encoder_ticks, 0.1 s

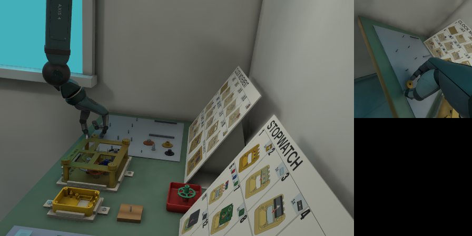R joints 6 65 118 -40 0, 511 -30 819, 0 0 -100, 99 -10 0, 17, tips 16 25 124, 15 69 125, 6 44 74. Torso joints 792. Base. Camera 257 -950 1230, 49 80 -33, 87 -49 10
2113,2789,3396,1588,2049,17,16,25,124,15,69,125,6,44,74,792,0,0,2048

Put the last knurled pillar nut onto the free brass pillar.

2113,2789,3396,1588,2049,10,16,30,124,15,65,125,6,44,74,792,0,0,2048
